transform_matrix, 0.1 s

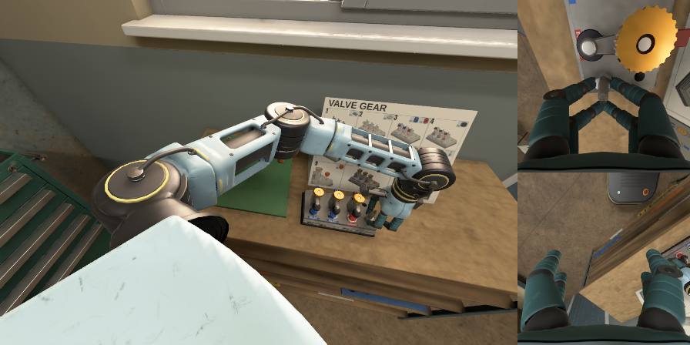R 376 -264 304, 0 0 -100, 0 100 0, 112, tips 19 -66 131, 19 66 131, -19 66 131, -19 -66 131. L 526 36 54, 0 0 -100, 82 57 0, 14, tips 19 14 130, 19 -16 131, -19 -5 127, -19 5 127. Base. Head 51 50. Camera 103 59 566, 40 50 -77, 78 -63 0
right matrix: -1.000 0.000 -0.002 0.376 0.000 1.000 0.002 -0.264 0.002 0.002 -1.000 0.304; gripper: 0.112; thumb: 0.019 -0.066 0.131; index: 0.019 0.066 0.131; middle: -0.019 0.066 0.131; ring: -0.019 -0.066 0.131
left matrix: -0.570 0.822 -0.003 0.526 0.822 0.570 0.003 0.036 0.004 -0.001 -1.000 0.054; gripper: 0.014; thumb: 0.019 0.014 0.130; index: 0.019 -0.016 0.131; middle: -0.019 -0.005 0.127; ring: -0.019 0.005 0.127
base: 0.000 0.000 0.000
head: 0.889 0.875

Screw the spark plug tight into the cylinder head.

right matrix: -1.000 0.000 -0.002 0.376 0.000 1.000 0.001 -0.263 0.002 0.001 -1.000 0.304
left matrix: -0.362 0.932 -0.003 0.521 0.932 0.362 0.004 0.034 0.005 -0.002 -1.000 0.054; gripper: 0.000; thumb: 0.019 -0.007 0.119; index: 0.019 0.017 0.111; middle: -0.019 0.016 0.113; ring: -0.019 -0.016 0.113
